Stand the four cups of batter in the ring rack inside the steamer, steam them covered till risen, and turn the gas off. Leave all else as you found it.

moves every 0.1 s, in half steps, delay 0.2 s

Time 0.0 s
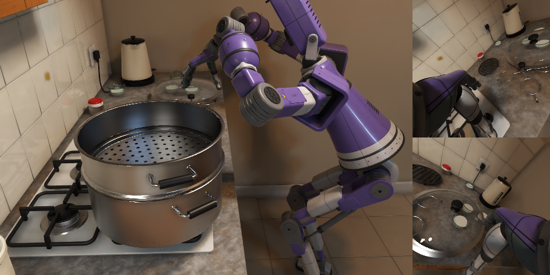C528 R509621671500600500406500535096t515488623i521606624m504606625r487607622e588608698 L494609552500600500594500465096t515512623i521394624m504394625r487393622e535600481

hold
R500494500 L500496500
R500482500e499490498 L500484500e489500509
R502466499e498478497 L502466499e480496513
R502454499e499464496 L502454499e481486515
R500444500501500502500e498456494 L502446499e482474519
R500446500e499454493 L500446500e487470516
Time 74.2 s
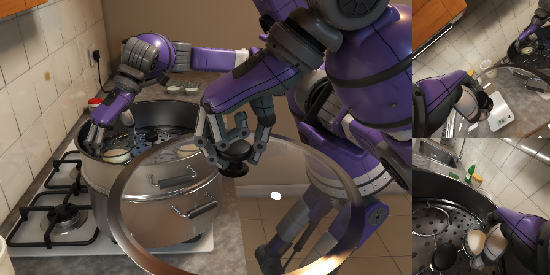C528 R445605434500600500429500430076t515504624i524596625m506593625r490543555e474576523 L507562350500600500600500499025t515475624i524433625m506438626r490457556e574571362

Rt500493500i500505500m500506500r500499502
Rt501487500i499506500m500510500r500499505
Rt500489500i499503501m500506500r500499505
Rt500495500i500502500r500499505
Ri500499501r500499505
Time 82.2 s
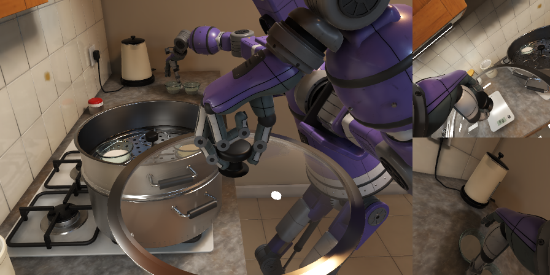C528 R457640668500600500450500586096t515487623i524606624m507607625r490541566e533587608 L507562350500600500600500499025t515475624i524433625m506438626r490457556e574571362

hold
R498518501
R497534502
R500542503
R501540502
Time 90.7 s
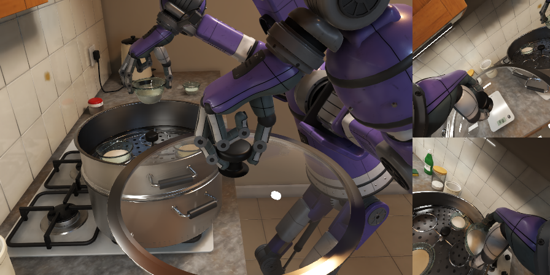C528 R464575458500600500403500474074t515503625i523593625m506591625r490543555e483549537 L507562350500600500600500499025t515475624i524433625m506438626r490457556e574570362

R501560502
R502570499500498500500
R502574499t500516500
R501566502
R501556502
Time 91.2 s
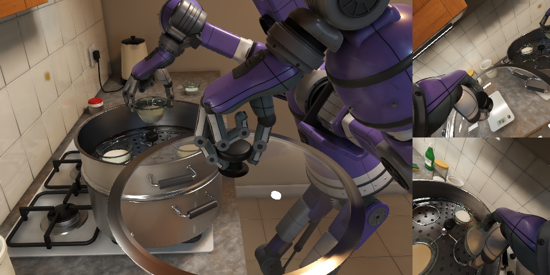C528 R464590457500600500404500474074t515503625i523593625m506591625r490543555e480555538 L507562350500600500600500499025t515475624i524433625m506438626r490457556e574570362

R501544502
R501534502
R501526502
R501524502t501512500i499491501m501496500 Lt502486497
R501514502t500504500i500497500m500498500
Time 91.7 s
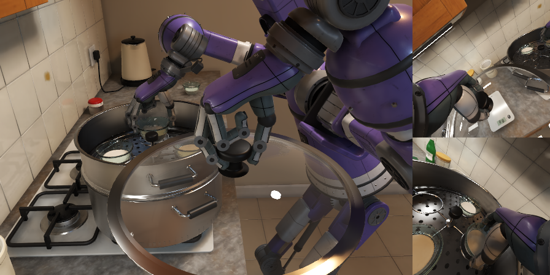C528 R464603457500600500404500473074t515503625i523593625m506591625r490543555e478562539 L507562350500600500600500499025t515475624i524433625m506438626r490457556e574570362

Rt500499500i500501500m500501500
Rt500499500i500501500m500501500
Rt500499500i500502500m500502500
Rt500498500i500502500m500503500
Rt500494501i500505501m500508500r500499502
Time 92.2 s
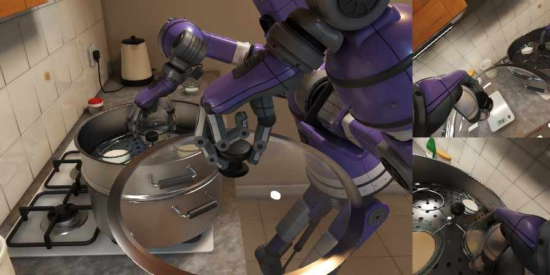C528 R464605457500600500404500473078t515501624i524595625m506592625r490543555e477564539 L507562350500600500600500499025t515475624i524433625m506438626r490457556e574570362

Rt500491500i499508500m500510500r500499505
Rm500507500r500499506
Ri500501500r500499505
Rr500499505
Rr500499504
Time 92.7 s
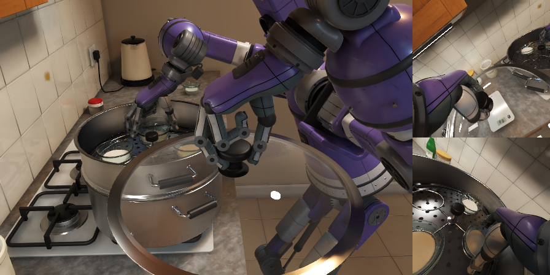C528 R464605457500600500404500473096t515492624i523603625m506602625r490542560e477564539 L507562350500600500600500499025t515475624i524433625m506438626r490457556e574570362

Rr500499504
hold
hold
R500482500
R500460500
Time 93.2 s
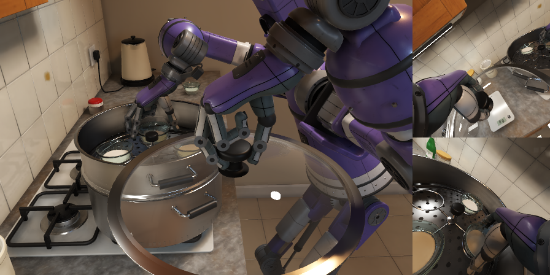C528 R464605457500600500404500473096t515491624i524602626m506602625r490541566e477564539 L507562350500600500600500499025t515475624i524433625m506438626r490457556e574570362

R501430502
R499412508500502500500t501497499i500503499m500503500
R491410530500506500500t501496499i500504499m500504500
R483422559500510500500e522464541
R472454588500516500500
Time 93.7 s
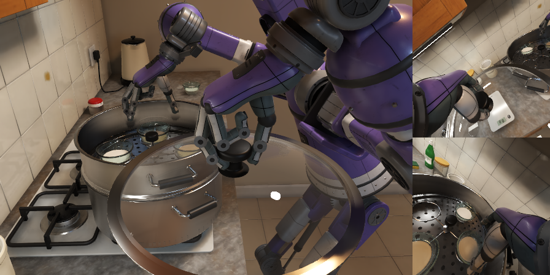C528 R464590458500600500403500474096t515490624i524603625m506604626r490541566e479558539 L507562350500600500600500499025t515475624i524433625m506438626r490457556e574570362

R468484604500520500500
R466502608502520499500
R467506610500520500500
R468510612500520500500 Lt500486497
R471516612500520500500
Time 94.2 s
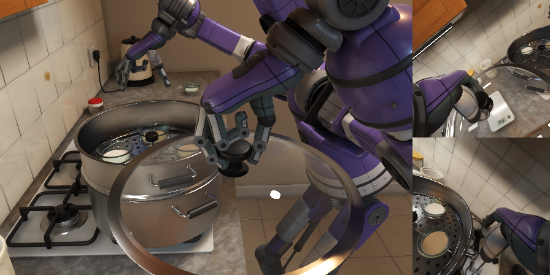C528 R456582482500600500401500489096t516487623i524604625m506606625r490541566e484556555 L507562350500600500600500499025t515475624i524433625m506438626r490457556e574570362

R474522612502522499500
R479526609502520499500e540526573
R483528610501518502500
R486528608501518502500
R487532612500522500500
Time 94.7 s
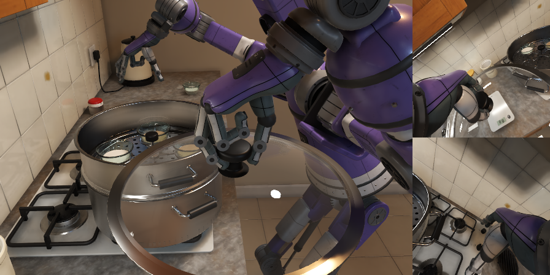C528 R449587510500600500400500507096t516487623i524604625m506606625r490541566e492563576 L507562350500600500600500499025t514475624i524433625m506438626r490457556e574570362

R490532610500526500500
R493530610500526500500
R494530609502524499500
R497532612502524499500
R498530611501524502500
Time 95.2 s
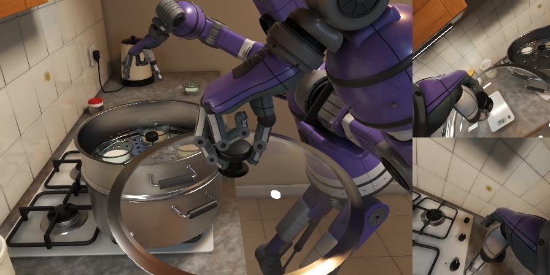C528 R446595539500600499404500528096t516487623i524604625m506606625r490541566e504573592 L507562350500600500600500499025t514475624i524433625m506438626r490457556e574570362

R499532612501524502500
R503530610500524500500
R507532609500524500500
R510532609500524500500
R513534607500524500500
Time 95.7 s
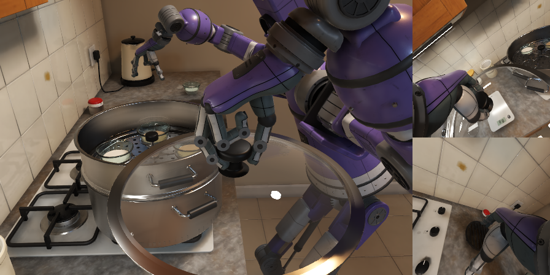C528 R445604568500600500412500548096t516487623i524604625m506606625r490541566e519582602 L507562350500600500600500499025t514475624i524433625m506438626r490457556e574570362

R519532608502524499500
R521534611503524500500e551524513
R523534607501524502500e547524511 Le493502501
R529534607500526500500e549520507
R532530605500526500500e548514506
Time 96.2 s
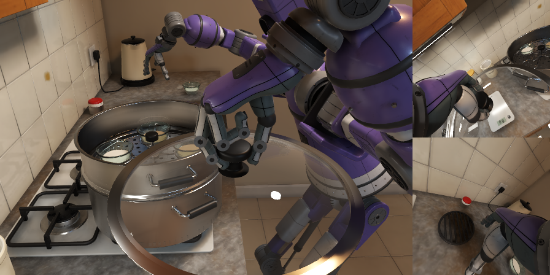C528 R449613596500600500424500565096t516487623i524604625m506606625r490541566e533587607 L507562350500600500600500499025t514475624i524433625m506438626r490457556e574571362

R536538604500524500500e541516503
R536536604501524502500e541516503
R542534602501524502500e537514502
R545534599500524500500
R550534598500526500500
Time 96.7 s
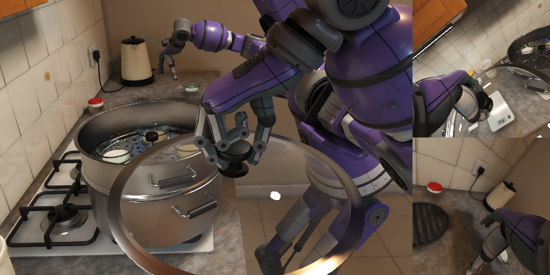C528 R457621623500600500441500581096t516487623i524604625m506606625r490541566e545592609 L507562350500600500600500499025t514475624i524433625m506438626r490457556e574571362

R550532596502526499500
R553532596503524500500e524508499
R554534595501524502500e522512498 Lt502486497
R553538590500526500500e516510498
R548536580500524500500e507502499
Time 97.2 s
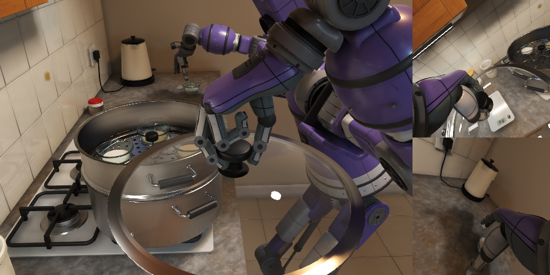C528 R470630649500600500460500592096t516487623i524604625m506606625r490541566e553594609 L507562350500600500600500499025t514475624i524433625m506438626r490457556e574571362

R534538560502516499500e506504498
R518532532
R507520512
R502508503
hold
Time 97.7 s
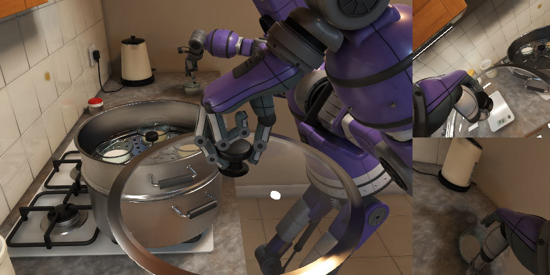C528 R479639664500600500474500596096t516487623i524604625m506606625r490541566e555595609 L507562350500600500600500499025t515475624i524433625m506438626r490457556e574571362

hold
hold
hold
hold
R500516503
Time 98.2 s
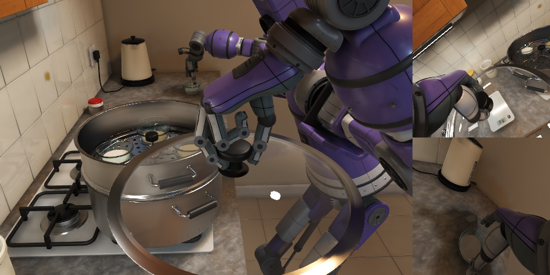C528 R479640664500600500473500596096t516487623i524604625m506606625r490541566e555595609 L507562350500600500600500499025t515475624i524433625m506438626r490457556e574571362

R498534504
R497544502
R498540501
R500524500
hold
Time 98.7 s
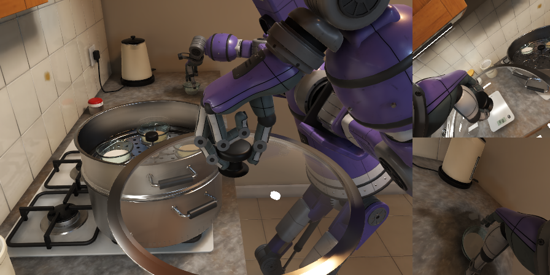C528 R479646664501600500474500596096t516487623i524604625m506606625r490541566e554595609 L507562350500600500600500499025t515475624i524433625m506438626r490457556e574571362

hold
R501502502t500503501i500497501m500498500
Rt499508502i500491501m500492500
Rt499511501i500488500m500488500
Rt500511501i500490500m500488500
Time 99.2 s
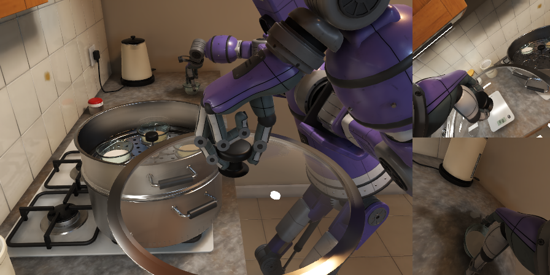C528 R479648664500600500473500596096t515490624i524601626m506603625r490541566e554595609 L507562350500600500600500499025t515475624i524433625m506438626r490457556e574571362

Rt500511500i500491499m500488500
Rt500499500i500501500m500501500
Rt500505501i500497500m500500499r500500499
Rt500512502i499494501m500498500r500500497
Rt500517502i499491501m500493500
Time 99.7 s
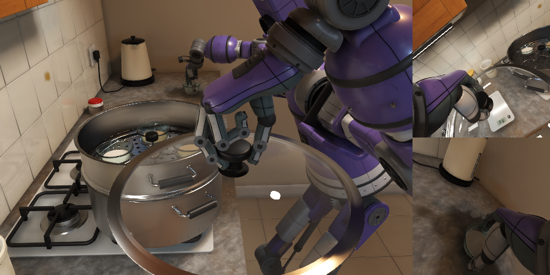C528 R479648664500600500474500596079t515498624i524593625m506592626r490541566e554595609 L507562350500600500600500499025t515475624i524433625m506438626r490457556e574571362

Rt501515501i499491501r500500497
Rt501516500i499488500m500493499r500500497
hold
Rr500500497
Rm500495500r500501497
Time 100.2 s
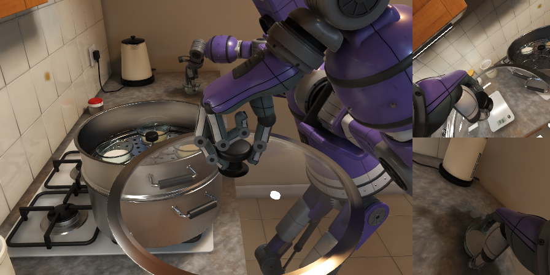C528 R479648664500600500474500596074t515501625i524591625m506590625r490541561e554595609 L507562350500600500600500499025t515475624i524433625m506438626r490457556e574571362

hold
Rr500501497
hold
R500496500 Lt500486497
R500486500r500501499e502506499
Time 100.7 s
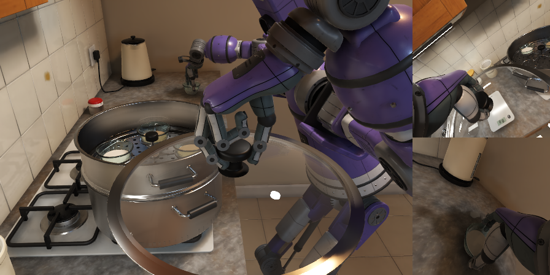C528 R479648664500600500473500596074t515501625i524591625m506590625r490542558e554595609 L507562350500600500600500499025t515475624i524433625m506438626r490457556e574571362

R500472500e502506499
R497452492
R491436482
R475436456500492500500
R461444431500484500500e493496501
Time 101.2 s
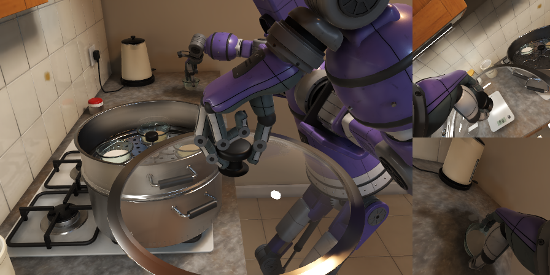C528 R478641663500600500474500596074t515501625i523591625m506590625r490543556e554596609 L507562350500600500600500499025t514475624i524433625m506438626r490457556e574571362

R453454415500480500500e488496501
R451462412500480500500e483496501
R449468410499480498500e477496500
R448468408497480500500
R450466407498482501500
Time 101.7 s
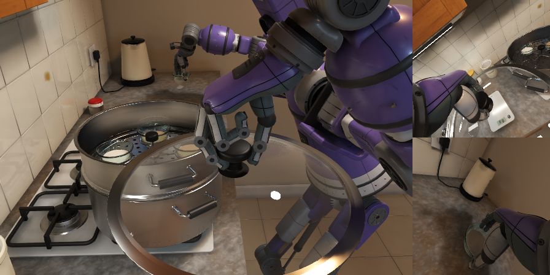C528 R467628644500600501460499592074t515501625i523591625m506590625r490543556e552594609 L507562350500600500600500499025t514475624i524433625m506438626r490457556e574571362

R453468408500482500500
R454466406500480500500
R455468408499480498500
R457466404497480500500
R459466403498480501500
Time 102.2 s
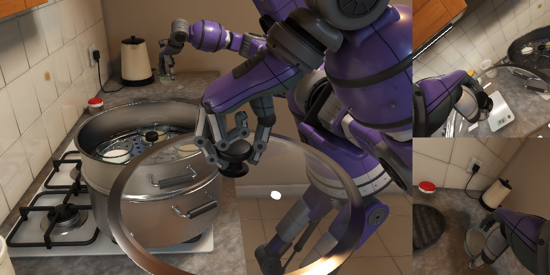C528 R455620619500600501445499583074t515501625i523591625m506590625r490543556e543591609 L507562350500600500600500499025t514475624i524433625m506438626r490457556e574571362

R462466403500480500500
R466466405500482500500
R465464400500480500500
R468464401500480500500
R471466398499480498500 Lt502486497
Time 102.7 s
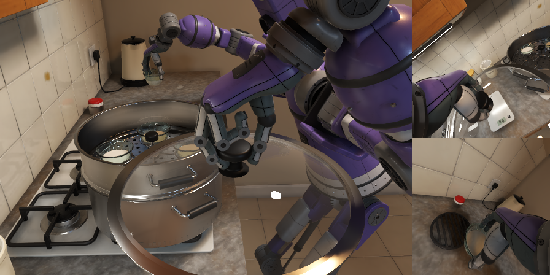C528 R445611593500600500431499572074t515501625i523591625m506590625r490543556e529586606 L507562350500600500600500499025t514475624i524433625m506438626r490457556e574571362

R474466399497480500500e442472472
R476466399498480501500e444468471 Le501492502
R479464399500480500500e444466465
R482466400500482500500
R482462397498482501500
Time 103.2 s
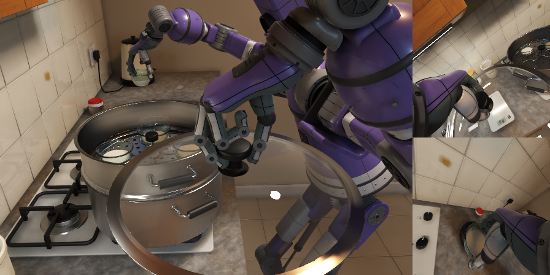C528 R437601564500600500418500557074t515501625i523591625m506590625r490543556e511578598 L507562350501600500600499499025t515475624i524433625m506438626r490457556e574570362

R488466397498480501500
R490466396500478500500
R491464395500478500500
R494466398500480500500
R495466397498480501500e460466443
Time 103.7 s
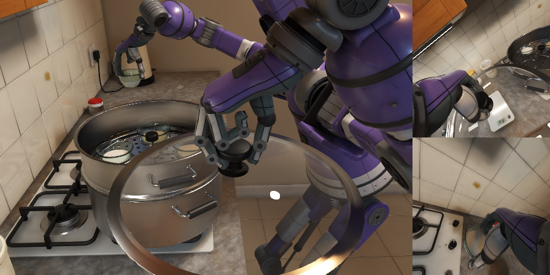C528 R434593539500600501410500543074t515501625i523591625m506590625r490543556e499572588 L507562350500600500600500499025t515475624i524433625m506438626r490457556e574570362

R498466397498480501500e463462437
R501464398500480500500
R501466395500480500500
R500464396498482501500
R501468398498482501500
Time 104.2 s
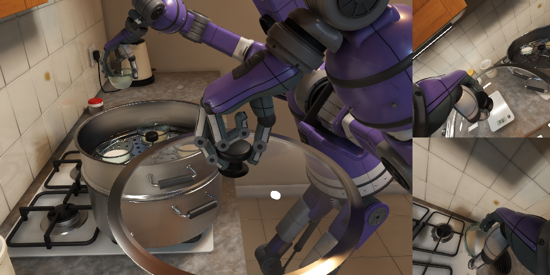C528 R434584511500600501403500526074t515501625i523591625m506590625r490543556e489563571 L507562350500600500600500499025t515475624i524433625m506438626r490457556e574570362

R504470395500480500500
R507472393500478500500
R511478395498480501500
R517484392498480501500
R520492393498480501500
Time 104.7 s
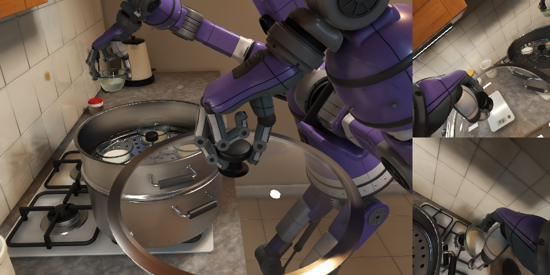C528 R435577484500600501400500508074t515501625i523591625m506590625r490543556e482556551 L507562350500600500600500499025t515475624i524433625m506438626r490457556e574570362

R523496393500480500500
R524498395500482500500
R527498395498482501500
R527500395498480501500
R525500396498482501500
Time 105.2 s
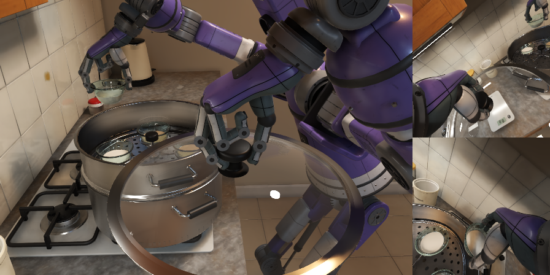C528 R440575455500600501400500491074t515501625i523591625m506590625r490543556e481553529 L507562350500600500600500499025t515475624i524433625m506438626r490457556e574570362

R522498409500484500500
R519498424498486501500
R514498443498490501500
R510498464498492501500
R505498483
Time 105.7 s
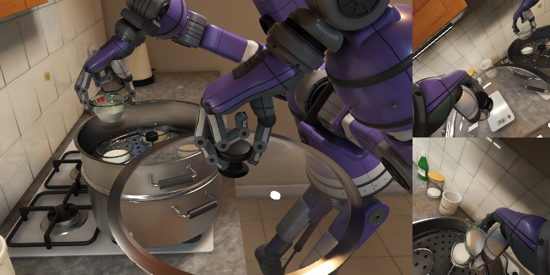C528 R446575431500600500403500476074t515501625i523591625m506590625r490543556e485552508 L507562350500600500600500499025t515475624i524433625m506438626r490457556e574570362

hold
hold
hold
hold
B499502499
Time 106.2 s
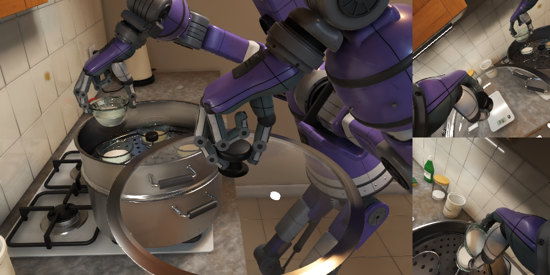C528 R447575428500600500403500474074t515501625i523591625m506590625r490543556e487552504 L507562350500600500600500499025t515475624i524433625m506438626r490457556e574570362

B495507497
B491514493
B486521489
B483527486
B480532484
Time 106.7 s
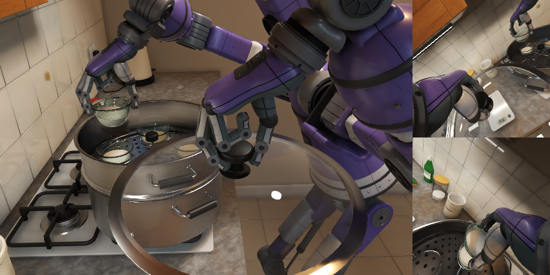C528 R449575427500600500403500475074t515501625i523591625m506590625r490543556e489552503 L508562349501600500600499498025t515475624i524433625m506438626r490457556e576570360

B479534483
B478535483
B478535483
B479533483
Rt502515501i499489501 Lt500486497 B482529485
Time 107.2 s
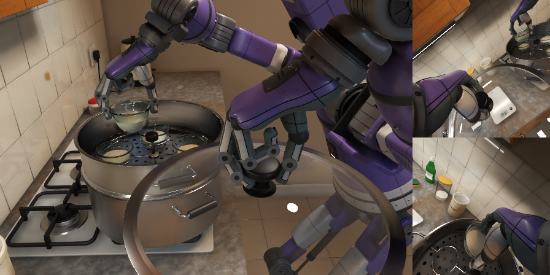C528 R460575420500600500402500481074t515501625i523591625m506590625r490543556e504552495 L515562339500600500600500492025t515475624i524433625m506438626r490457556e582570347

B485525487
B488519491
B493511494
hold
hold
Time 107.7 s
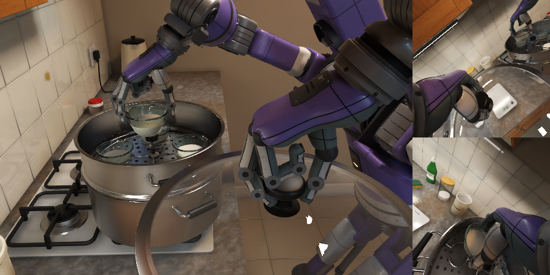C528 R469575415499600500401499486074t516501625i523591625m506589625r490543556e517552487 L519562330500600500599500487025t514475624i524433625m506438626r490457556e587570335

hold
hold
hold
R502510499
R498526501
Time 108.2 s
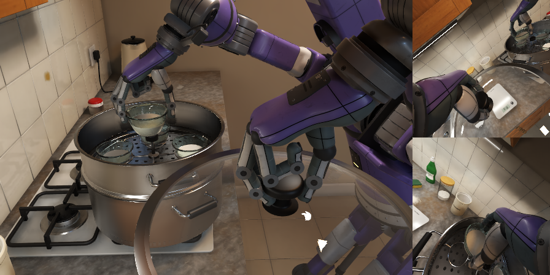C528 R469575415500600500401500486074t516501625i523591625m506589625r490543556e517552487 L519562331500600500599500487025t514475624i524433625m506438626r490457556e587570334

R497546502
R497560502t500516501i500489501m500495499
R498570501
R500572500
R501566502
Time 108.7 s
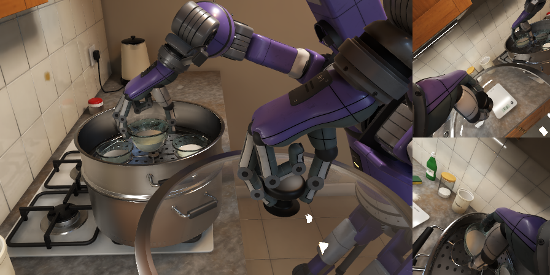C528 R468586415499600500401499486074t515501625i524591625m506589625r490543556e515556489 L519562331500600500599500487025t514475624i524433625m506438626r490457556e587570334

R501556502
R501544502
R501534502 Lt502486497
R500526500
R501524502t501512501i499492501m500497500
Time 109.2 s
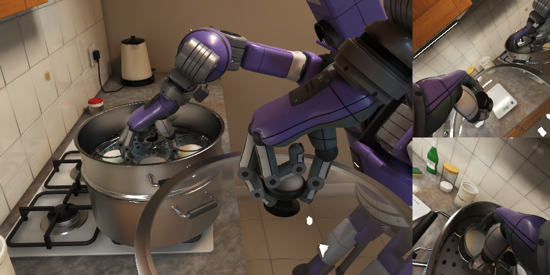C528 R468601415499600500401499486075t515501625i524591626m506589625r490543556e511564492 L519562331500600500599500487025t514475624i524433625m506438626r490457556e587570334

R501514502t500504500i500497500m500499500
Rt500499500i500501500m500501500
Rt500499500i500501500m500501500
Rt500499500i500502500m500502500
Rt500498500i500502500m500503500
